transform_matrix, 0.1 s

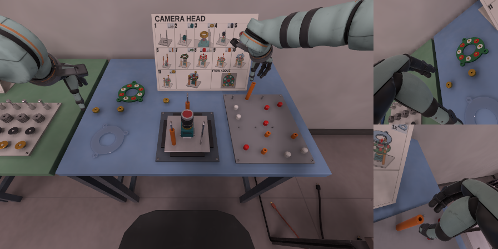R 628 -268 124, -1 1 -100, 49 -87 -1, 30, tips 13 18 104, 20 61 105, 6 61 105. L 448 285 206, 0 0 -100, -94 -34 0, 81, tips 13 10 103, 18 -89 104, 3 -90 105. Base. Head 0 48. Camera 133 0 508, 57 0 -82, 0 -100 0
right matrix: 0.869 0.494 -0.010 0.628 0.495 -0.869 0.006 -0.268 -0.006 -0.010 -1.000 0.124; gripper: 0.030; thumb: 0.013 0.018 0.104; index: 0.020 0.061 0.105; middle: 0.006 0.061 0.105
left matrix: 0.344 -0.939 -0.002 0.448 -0.939 -0.344 -0.002 0.285 0.001 0.002 -1.000 0.206; gripper: 0.081; thumb: 0.013 0.010 0.103; index: 0.018 -0.089 0.104; middle: 0.003 -0.090 0.105
base: 0.000 0.000 0.000
head: -0.001 0.839

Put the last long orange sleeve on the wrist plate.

right matrix: 0.867 0.498 -0.001 0.629 0.498 -0.867 0.003 -0.270 0.000 -0.003 -1.000 0.115
left matrix: 0.344 -0.939 -0.001 0.447 -0.939 -0.344 -0.002 0.286 0.001 0.002 -1.000 0.206
head: -0.002 0.837
